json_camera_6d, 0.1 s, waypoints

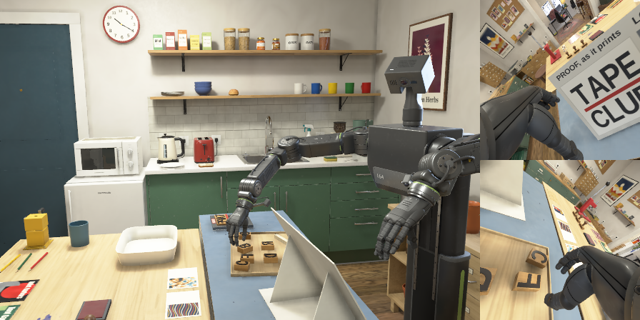R -1 292 1456, 0 99 15, -53 12 -84, 44, tips 13 11 104, 20 67 106, 5 68 105, -8 34 56, -18 33 50. L 342 193 874, 1 99 17, 92 -8 39, 81, tips 13 10 103, 18 -89 104, 3 -90 105, -11 -90 102, -24 -88 86. Base. Camera 610, -1 -99 -16
{"right": {"position": [-0.001, 0.292, 1.456], "rotation": [0.845, 0.079, -0.528, -0.534, 0.122, -0.836], "gripper": 0.044, "thumb": [0.013, 0.011, 0.104], "index": [0.020, 0.067, 0.106], "middle": [0.005, 0.068, 0.105], "ring": [-0.008, 0.034, 0.056], "little": [-0.018, 0.033, 0.050]}, "left": {"position": [0.342, 0.193, 0.874], "rotation": [-0.396, -0.147, 0.906, 0.918, -0.079, 0.389], "gripper": 0.081, "thumb": [0.013, 0.010, 0.103], "index": [0.018, -0.089, 0.104], "middle": [0.003, -0.090, 0.105], "ring": [-0.011, -0.090, 0.102], "little": [-0.024, -0.088, 0.086]}, "base": [0.000, 0.000, 0.000]}

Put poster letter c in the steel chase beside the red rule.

{"right": {"position": [0.005, 0.324, 1.387], "rotation": [0.970, 0.025, -0.240, -0.241, 0.167, -0.956], "gripper": 0.044, "thumb": [0.013, 0.011, 0.104], "index": [0.020, 0.068, 0.106], "middle": [0.005, 0.068, 0.105], "ring": [-0.008, 0.033, 0.056], "little": [-0.018, 0.032, 0.050]}, "left": {"position": [0.342, 0.192, 0.875], "rotation": [-0.396, -0.148, 0.906, 0.918, -0.079, 0.388], "gripper": 0.081, "thumb": [0.013, 0.010, 0.103], "index": [0.018, -0.089, 0.104], "middle": [0.003, -0.090, 0.105], "ring": [-0.011, -0.090, 0.102], "little": [-0.024, -0.088, 0.086]}, "base": [0.000, 0.001, 0.000]}
